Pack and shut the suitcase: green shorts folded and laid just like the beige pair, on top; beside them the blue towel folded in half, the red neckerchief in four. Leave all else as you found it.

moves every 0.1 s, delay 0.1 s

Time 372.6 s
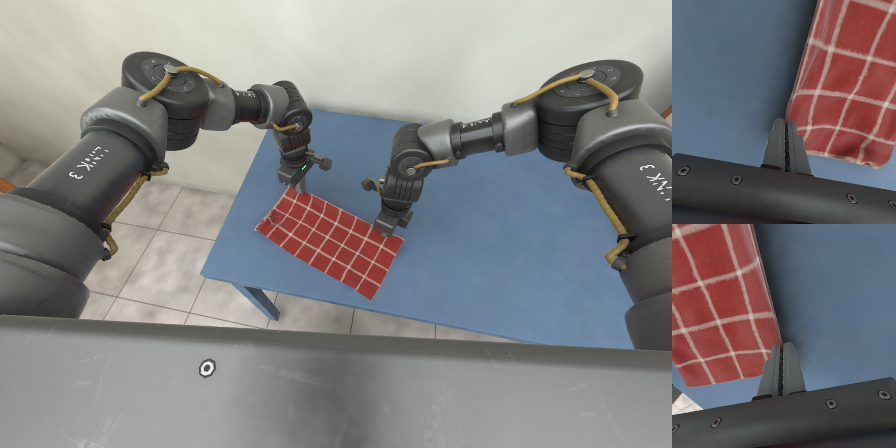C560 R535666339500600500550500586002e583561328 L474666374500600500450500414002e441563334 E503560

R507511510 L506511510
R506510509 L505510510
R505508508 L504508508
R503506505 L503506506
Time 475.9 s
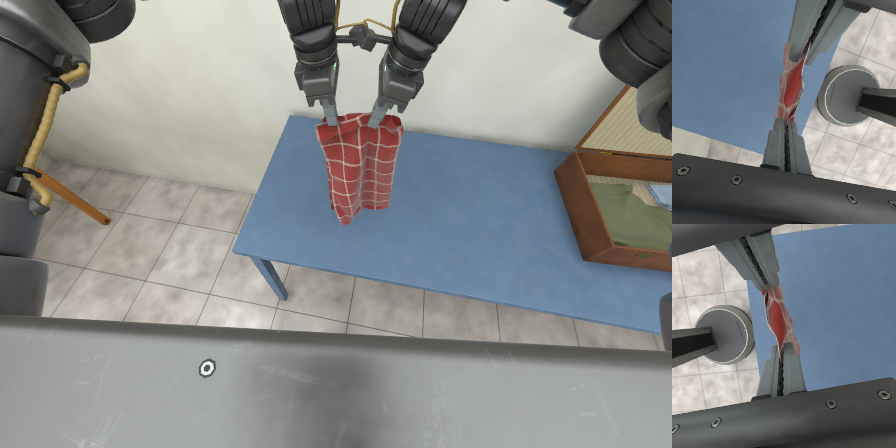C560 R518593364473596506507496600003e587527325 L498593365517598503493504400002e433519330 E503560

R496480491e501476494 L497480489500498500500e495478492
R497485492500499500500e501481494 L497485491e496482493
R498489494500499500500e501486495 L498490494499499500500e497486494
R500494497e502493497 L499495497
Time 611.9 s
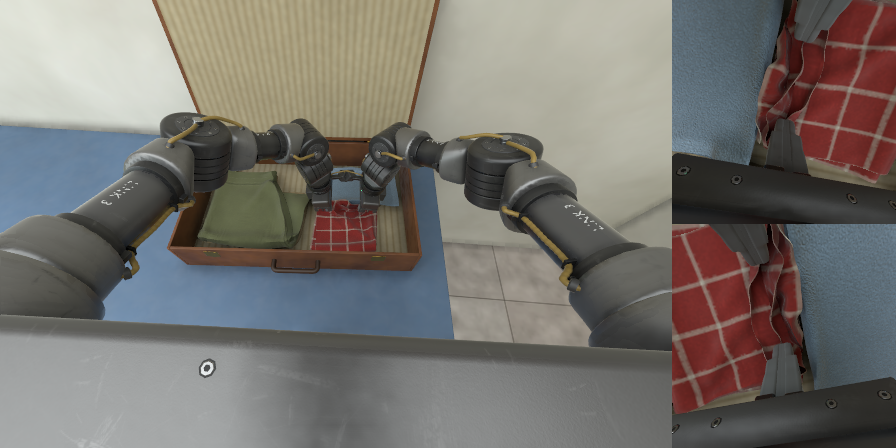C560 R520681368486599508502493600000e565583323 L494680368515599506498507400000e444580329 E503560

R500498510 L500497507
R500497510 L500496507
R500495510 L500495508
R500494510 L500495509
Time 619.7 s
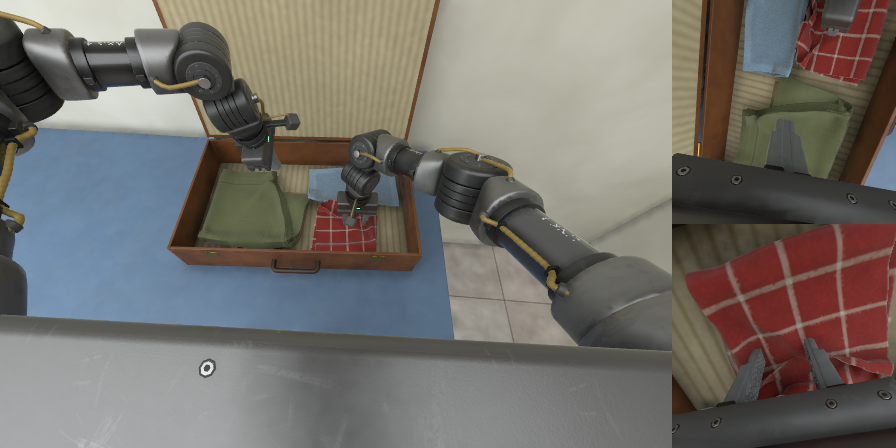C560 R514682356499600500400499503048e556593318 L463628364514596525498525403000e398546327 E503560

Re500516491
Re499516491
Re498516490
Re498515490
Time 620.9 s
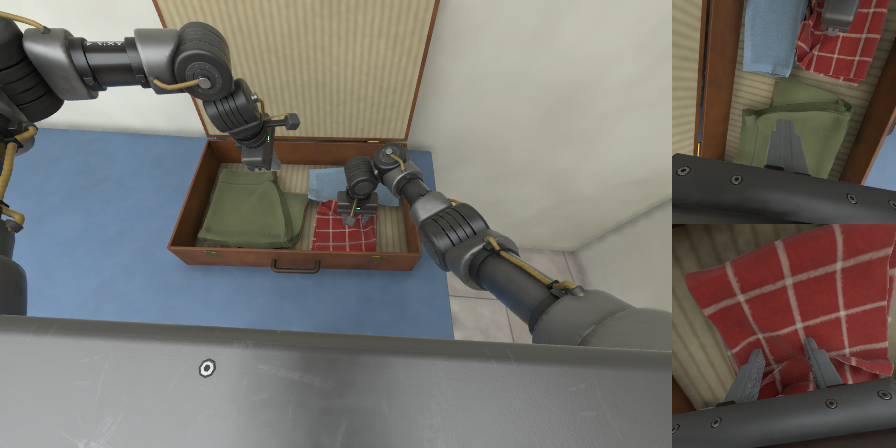C560 R514682356499600499400499503048e553610305 L463628364514596525498525403000e398546327 E503560

Re492516482
R500501501
R500500503
R501500506
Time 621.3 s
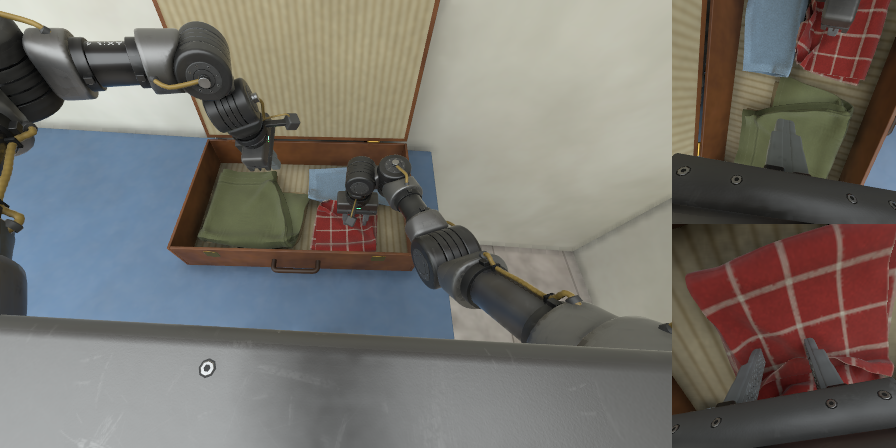C560 R514683356499600499400499503048e551616299 L463628364514596525498525403000e398546327 E503560

R501500507
R501500509
R500500510
R500499511
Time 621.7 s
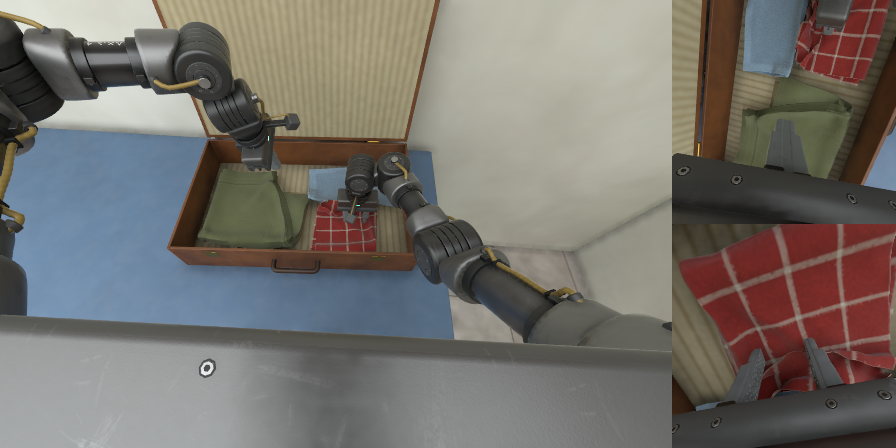C560 R515683359499600500400499503048e551613303 L463628364514596525498525403000e398546327 E503560

R500499511
R500500511500500499500
R500500511
R500499511
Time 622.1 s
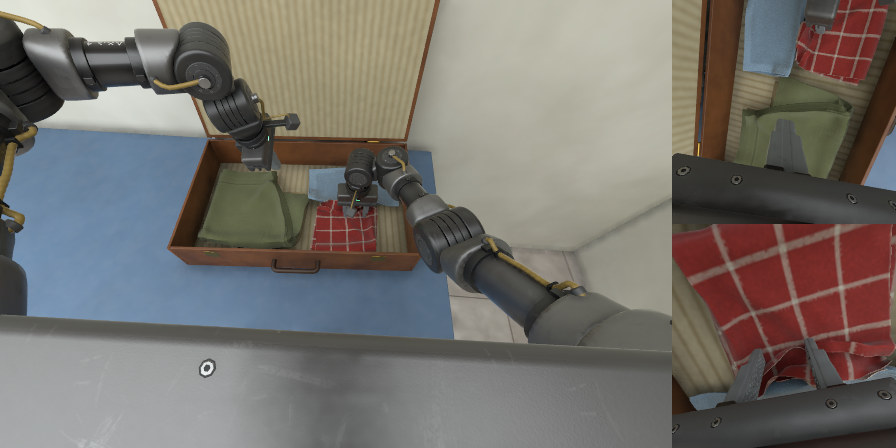C560 R515683363500600499400500503048e551609306 L463628364514596525498525403000e398546327 E503560

R501499510
R501499511
R501499511
R500498511
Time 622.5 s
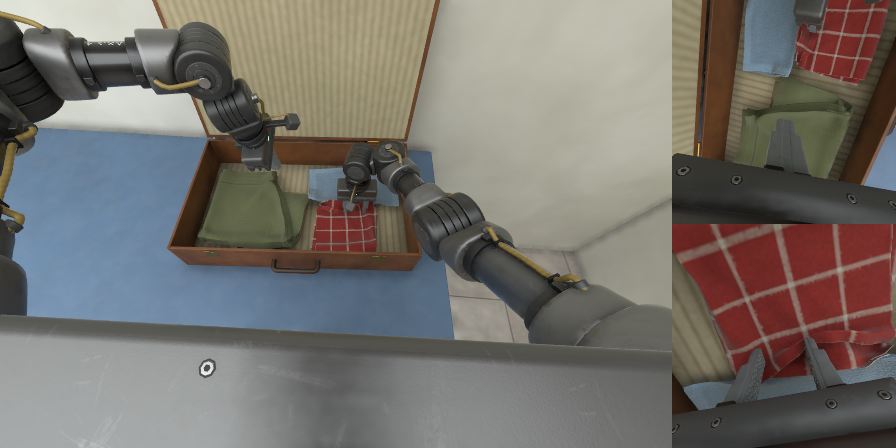C560 R515682368500600499400500503048e549603311 L463628364514596525498525403000e398546327 E503560

R500497511
R500496511
R501496511
R501495509
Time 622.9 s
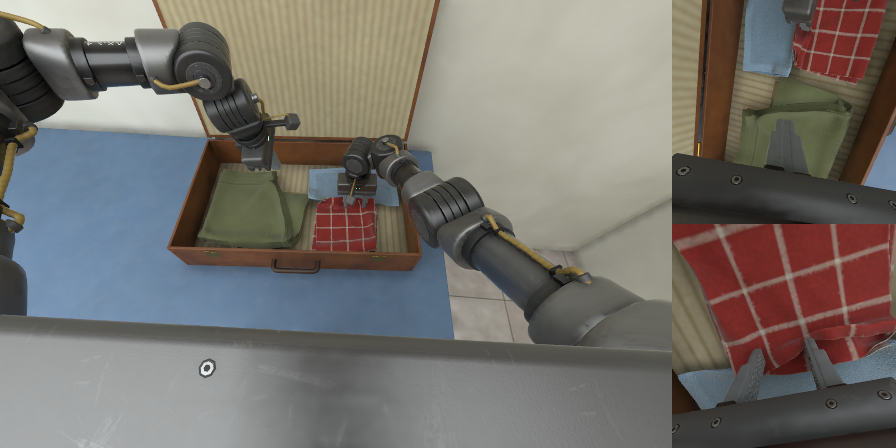C560 R515681372500600499400500503048e547598313 L463628364514596525498525403000e398546327 E503560

R501494508
R500492506
R500490505
R500489503
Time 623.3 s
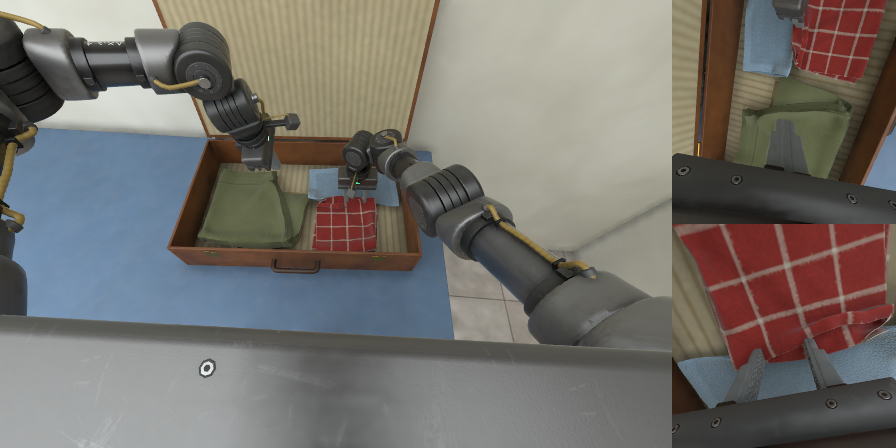C560 R515679376500600499400500503048e545594315 L463628364514596525498525403000e398546327 E503560

R500489501
R500489501
R500490500e504505498
R500490499e504505498
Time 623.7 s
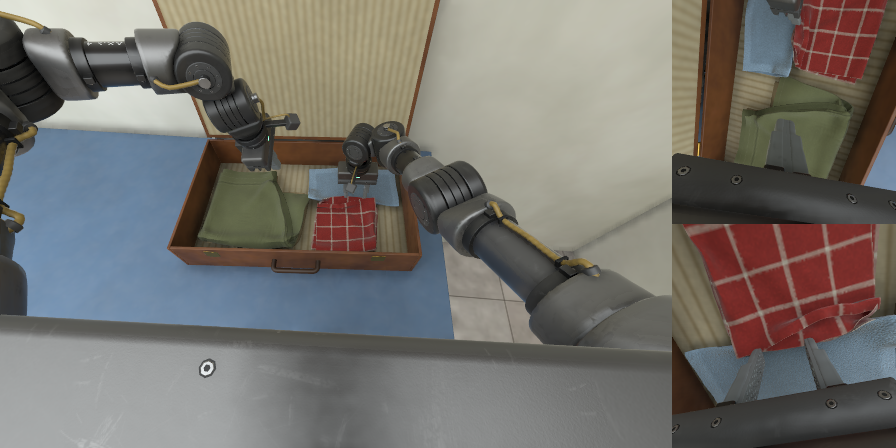C560 R515674377500600500400500503048e547593316 L463628364514596525498525403000e398546327 E503560

R500490498e504503499
R501489499e503501500
R501490498e503501500
R501490497e503501500
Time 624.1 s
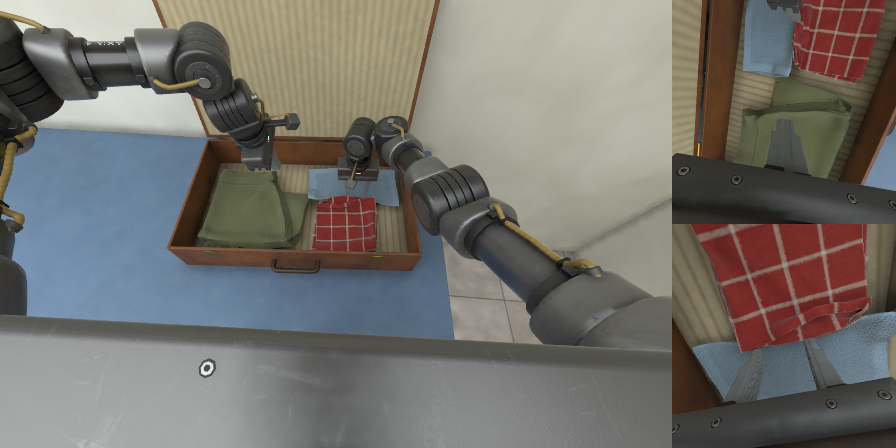C560 R515670376500600500400500503048e548595316 L463628364514596525498525403000e398546327 E503560

R501490497
R500490497
R500490496
R500489495
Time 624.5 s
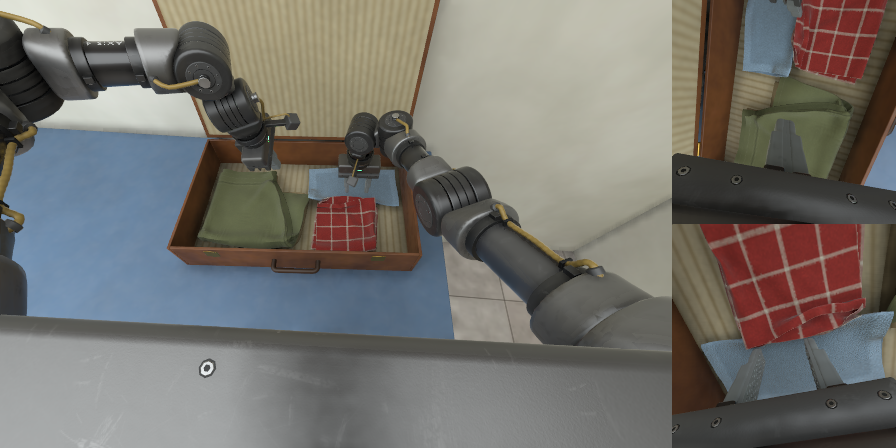C560 R515666375500600500400500503048e549595315 L463628364514596525498525403000e398546327 E503560

R501489494
R501490494
R501491493
R500491493
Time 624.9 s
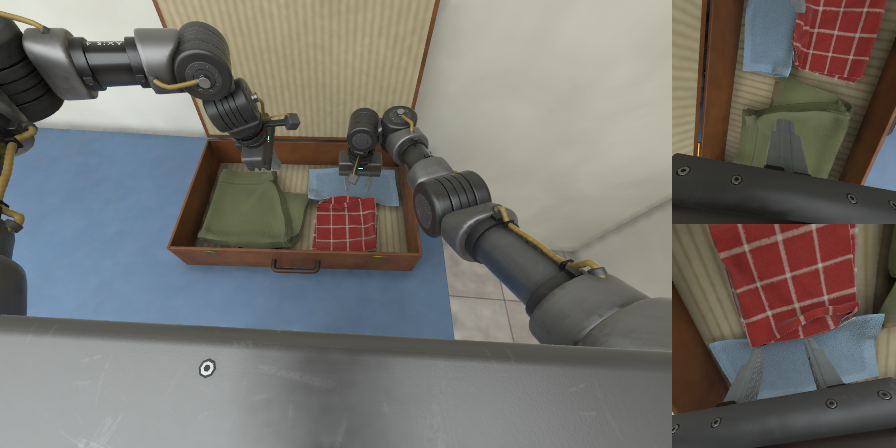C560 R515662373500600500400500503048e549596315 L463628364514596525498525403000e398546327 E503560

R500492493
R501493495
R501496496500499500500
R500497498
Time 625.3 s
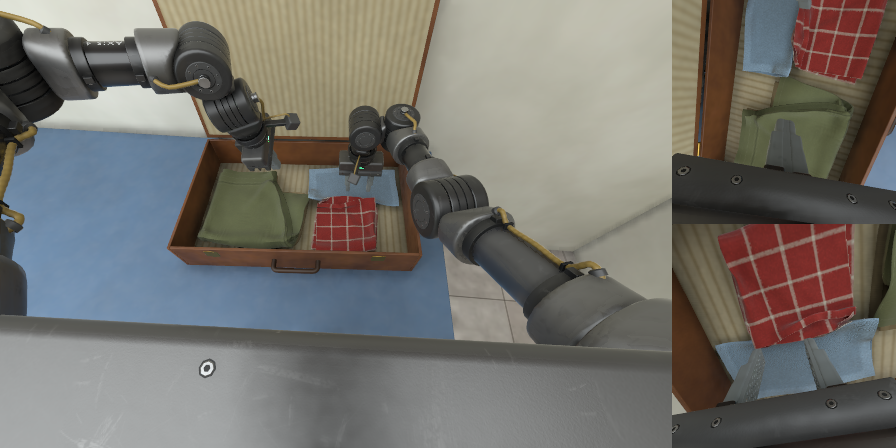C560 R516658371500600500400500503048e548597314 L463628364514596525498525403000e398546327 E503560

R500499499500500500500
hold
hold
R500499500 L500499500
R500494500e499495499 L500494500e499493500
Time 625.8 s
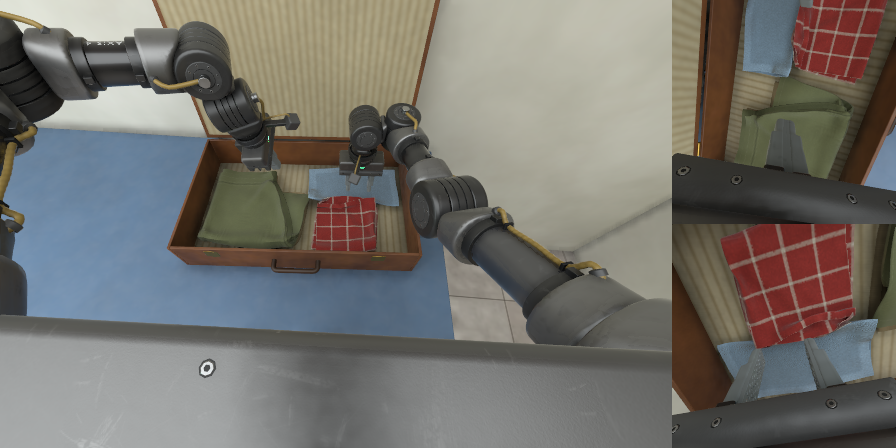C560 R516658370500600500400500502048e547597314 L463628364514596525498525403000e398546327 E503560

R500486500e499487499 L500486500e499485500
R500477499e499479500 L500477499501500500500e499478500
R500472499e498475501 L500472499e499475499
R500473499e499475501 L500473499e499475500
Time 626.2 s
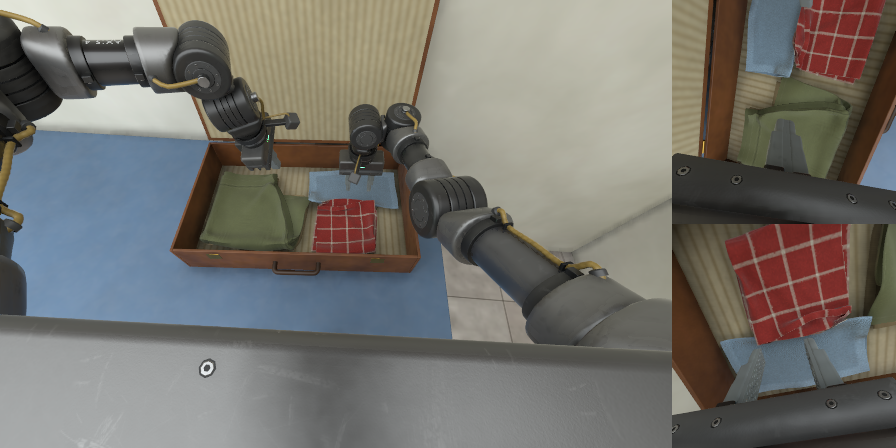C560 R516657370500600500400500502048e547595314 L463627364514596525498526403000e398544327 E503560

R500476500e500476500 L500476500e500476500
R500477500e500477500 L500477500e500477500
R500478500e500478500 L501478501e500478500
R500480499e500479500 L501479500e500479500
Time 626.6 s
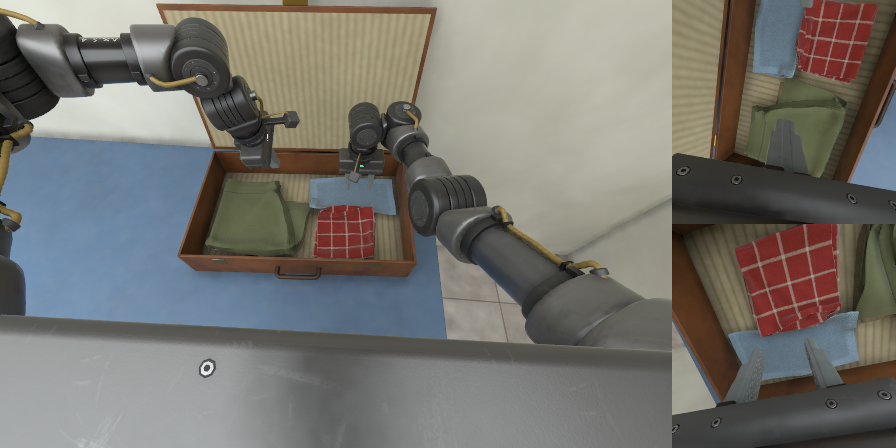C560 R516656370500600500400500502048e546595314 L463626364514596525498526403000e398544327 E503560

R501479499e501479500 L500479499e500479500
R501478500e501479500 L500479499e500478500
R500482500e501481499 L500482500e500481500
R500489500e502486498 L500488500e500486500
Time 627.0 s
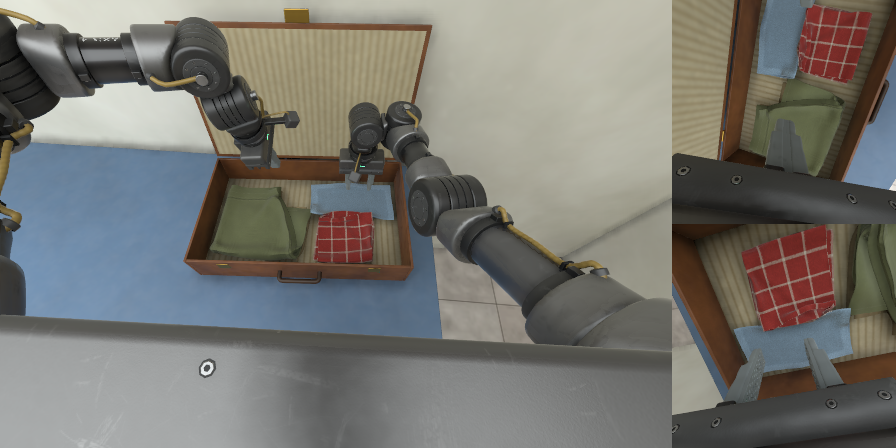C560 R516656370500600500400500502048e547596314 L463626364514596525498526403000e398545327 E503560

L500496500
hold
hold
hold
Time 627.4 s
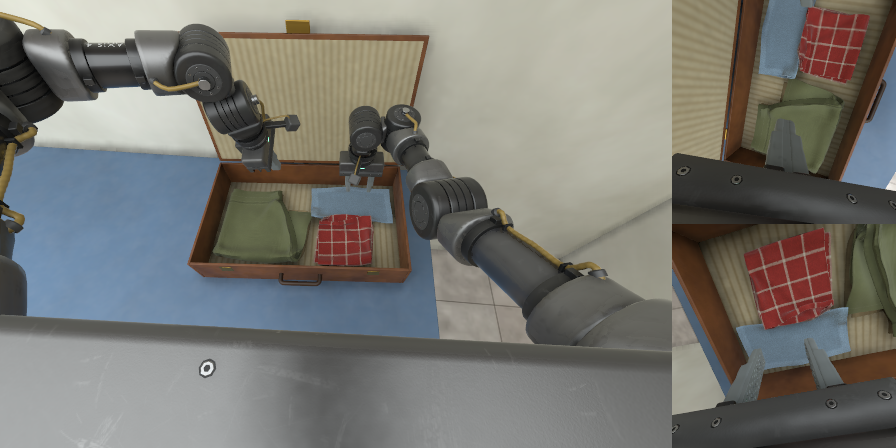C560 R516658370500600500400500502048e547597314 L463628364514596525498526403000e398546327 E503560

hold
E501494
E504476
E508456
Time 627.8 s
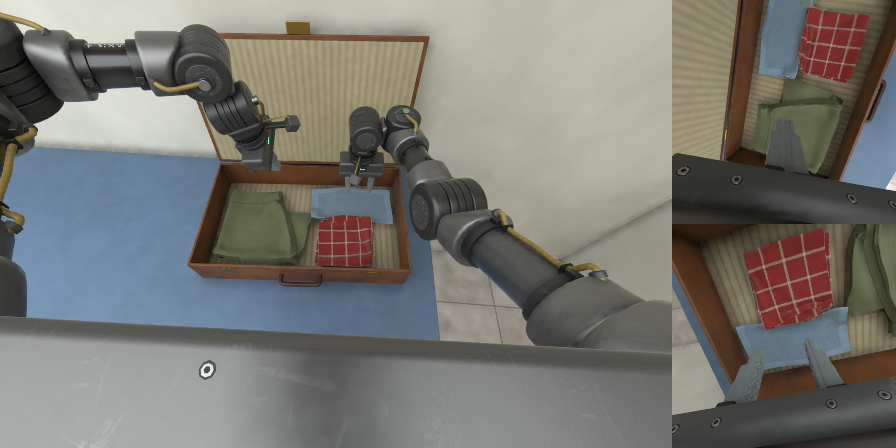C559 R516659370500600500400500503048e548598313 L464628364514596525497526403000e399546327 E503559

E509449
E507461
hold
hold
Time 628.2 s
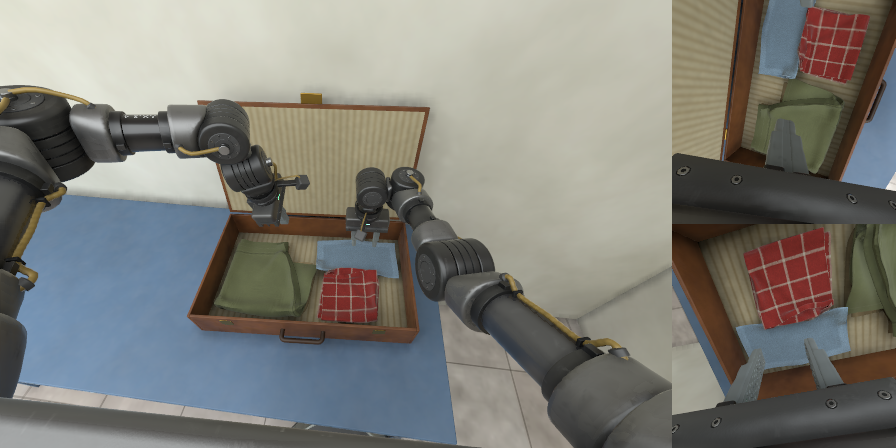C549 R521662367500600500400500506048e550601309 L468632362515596525494526404000e402549327 E505549

hold
hold
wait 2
R500499500502500500500 L501495501
R501498500503500500500e498509494 L502489502501500500510
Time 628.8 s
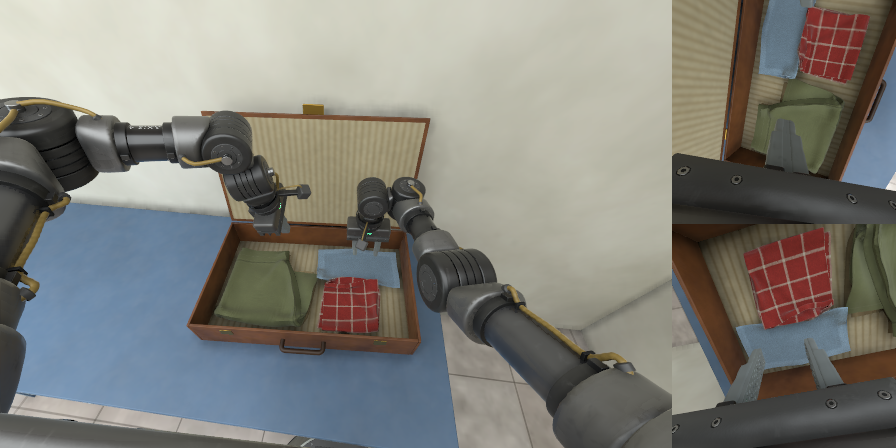C548 R521662366500600500400500506048e550601309 L468632362515596525494526404000e402550327 E505548

R502498500505500500500e496516489 L503482504502500500507
R504498500507500499500e495521485 L503477505503499501510
R506497499509500499500e494525480 L504472507503499501500
R508497498510500499500e494526477 L505468509504500501508e508474500
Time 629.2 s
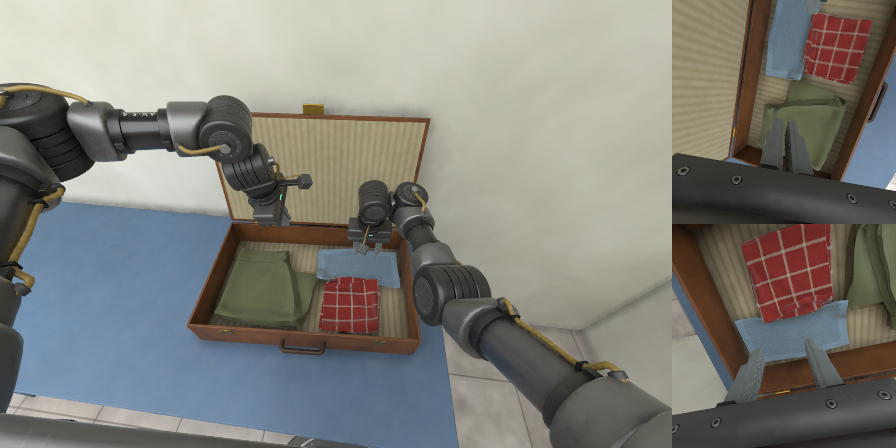C548 R522661367501599510400500506048e548609303 L469623364514595528495529405010e403544328 E505548

R510498497511500499500e497527476 L505468511504500502500e509472500
R511498497511500499500e501526477 L505469512504499502505e511471499
R512498497511500499500e505524477 L506470513504499501500e510475498
R512498496510500499500e510523478 L506471514504499501504e510478498
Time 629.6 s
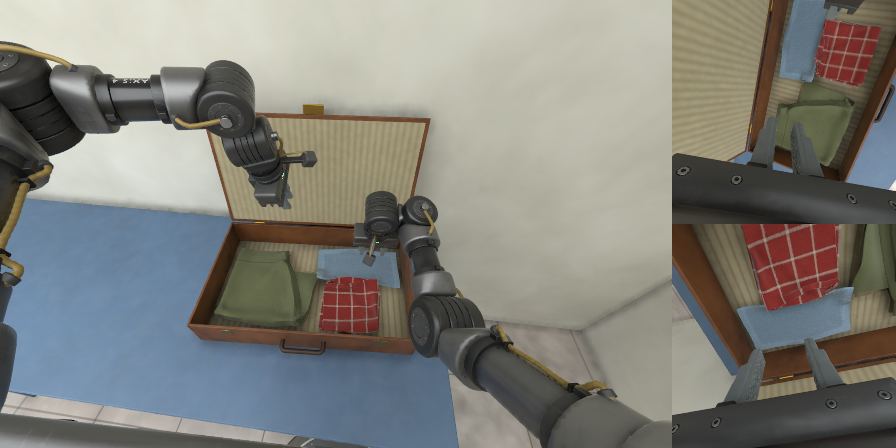C548 R526660366502597524400500506048e548617296 L471611369512594533495534406018e406535328 E505548

R513499495510500499500e516522478 L505473514504500501500e511477498
R514498495510500500500e521520479 L505474515504500501504e512474496
R514499494510500500500e525519480 L505475515504500501500e512478497
R514499493510500499500e529518481 L506476516504499501505
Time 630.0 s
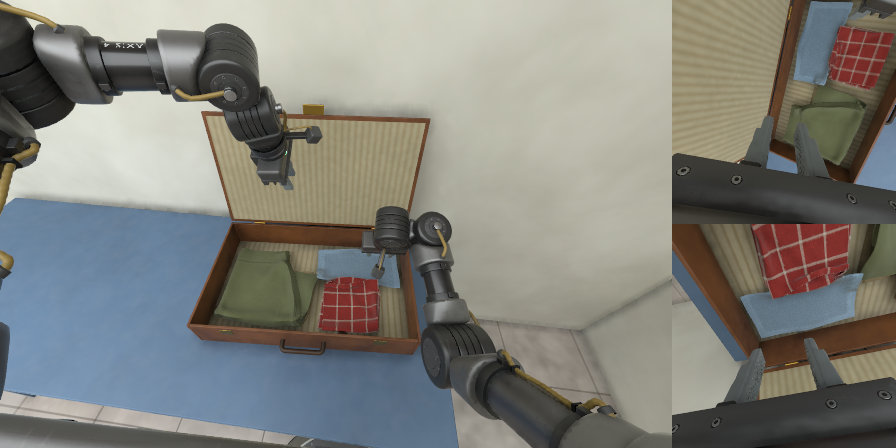C548 R531660364502593537400500506048e554627287 L473601375511592538495539408026e410525326 E505548

R516500490510500499500e531517479 L505476519504499501500
R518500488509500500500e531516477 L506476520504499502504
R521501484508500500500e534516473 L506475523504499502500
R522502482508500499500e540512473 L507475524504499501504
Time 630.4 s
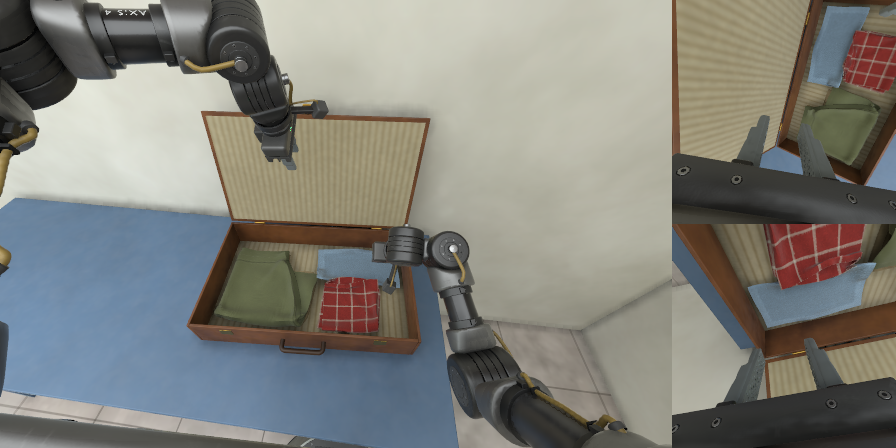C548 R538659360503587549400500506048e566633278 L475590382508590543495544410035e416519326 E505548

R524502479508500499500e548507475 L506476525504499501500
R525502478508500500500e557500479 L507478525504499501504
R526502477508500500500e571489484 L506479527504499501500
R525503478508500499500e583475493 L506482527504499501504
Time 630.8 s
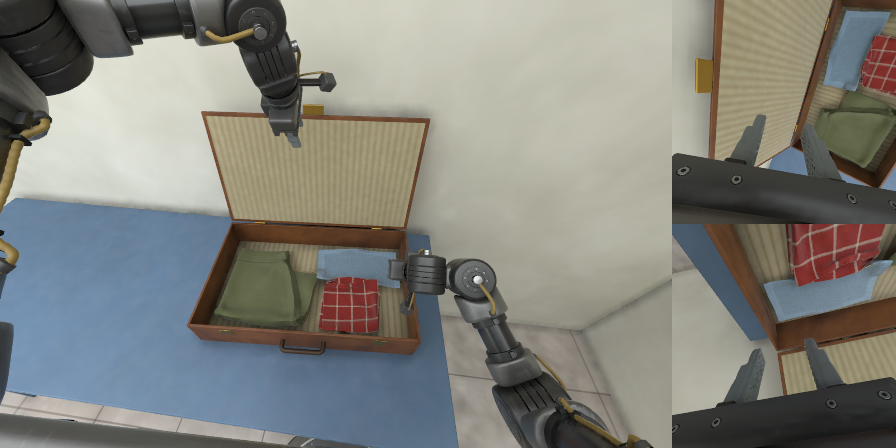C548 R549660350504580561400500506048e593635267 L478580395506587548496549413043e425514326 E505548

R522503481507499500500e578465500 L506487522504500501500
R519503483506499500500e569457505 L505491518503500501500
R516502485505500500500e558451513 L502493516503499501503
R514502487504500500500e546450518 L501495514
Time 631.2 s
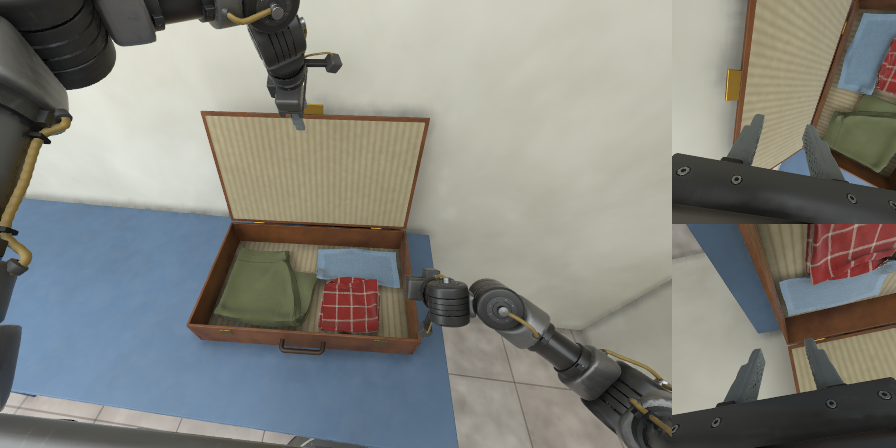C548 R557661343504574567400500506048e621619269 L480575403504585552495552415050e431513326 E505548

R513502489504500500500e533453521 L501497512502500501500
R511503489503500500500e523457523 L502499511502500500500
R512503488503500500500e514460526 L502499511502500500500
R514503487503500500500e506466526 L502499512
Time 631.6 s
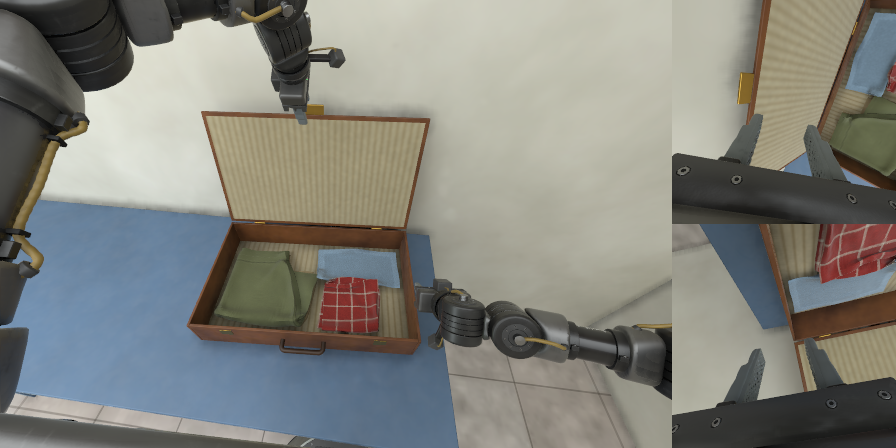C548 R561662339504571571400500506048e630605276 L481575407504584554495554416050e435514326 E505548

R517505484502500500500e498477522 L502499513501500500500
R518504483502500500500e494492513 L502499514
R521505482503500500500e496509496 L503500516502500500500
R523506480504501500500e502523477 L503500518502500500503
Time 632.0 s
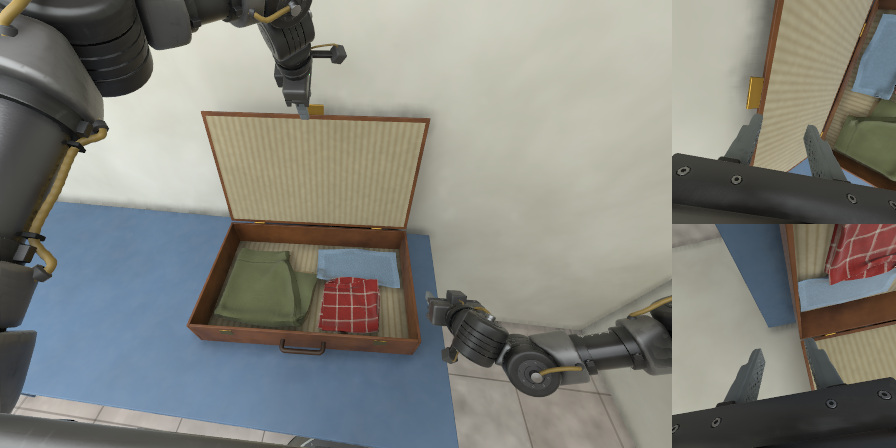C548 R569663332503568574400500505048e631596284 L482574413504583555495555417050e441516327 E505548

R525506480504501499500e509526463 L503501517
R525506480504501499500e514521457 L503501517501500500500
R524506479504501499500e516516455 L503502518
R523506480505500500500e516509456 L502502518502500500500
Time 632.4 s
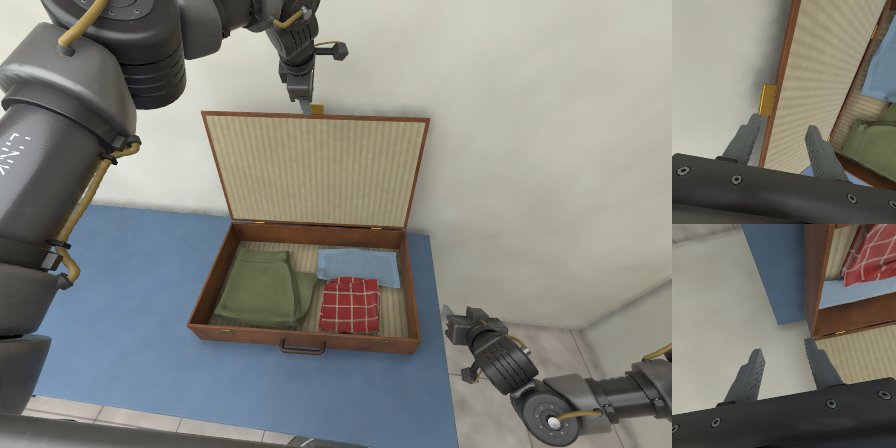C548 R579665324505564577400500506048e636604268 L482575421504583556495556417053e451521328 E505548

R523507480505500500500e516504457 L501504517
R523507480504500500500e515501459 L499504516
R520506482503500500500e512498466 L499505514501499500500
R517505484503500500500 L501503512
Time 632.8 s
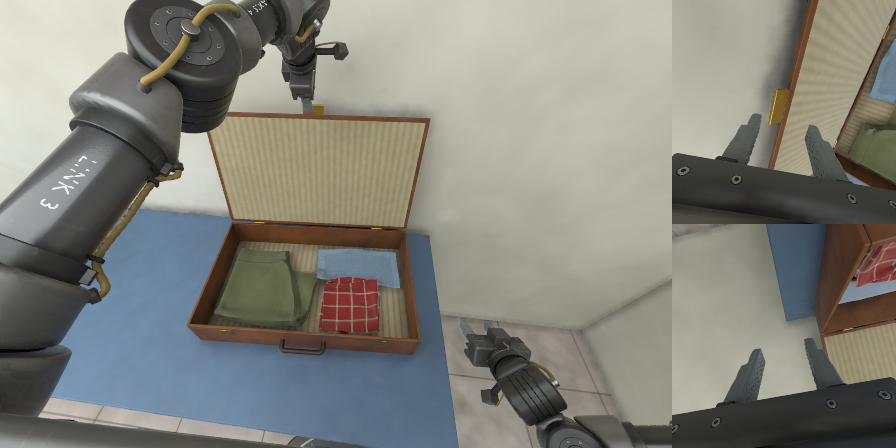C548 R589668316505559580400500506048e642604252 L482577427504582557496557418053e463529328 E505548

R513503488 L502501510502500500500
R509502492502500500500 L500502507
R504501497
hold
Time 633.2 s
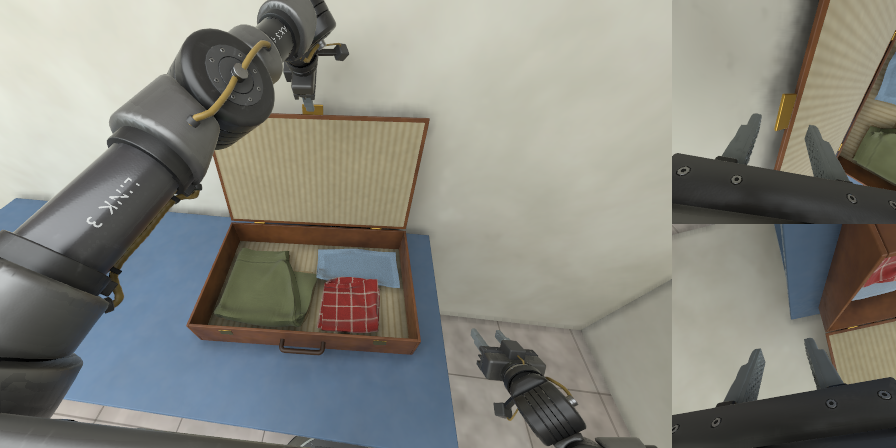C548 R592669312505557582400500506048e644603248 L483578430504581558495558419053e466533328 E505548

hold
hold
L501500500
L501502501
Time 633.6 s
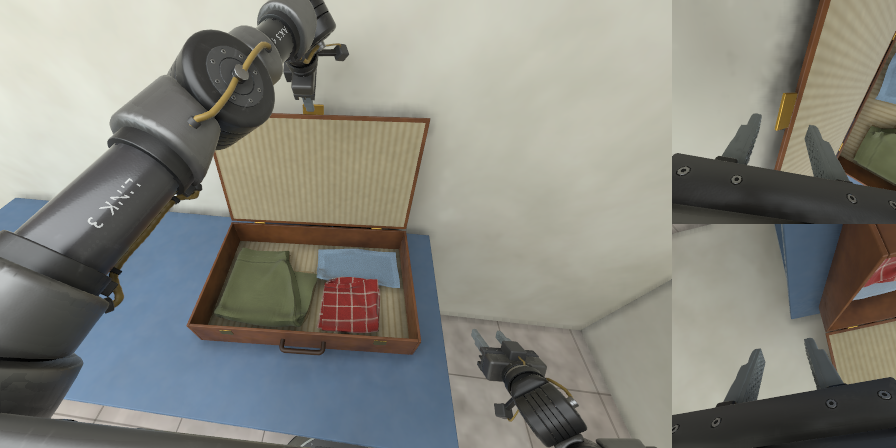C548 R593669312505557582400500506048e644603248 L483578430504581559495559419053e466533328 E505548

L500504502
L499505503501500500500e497501501
L500506503
L500505502
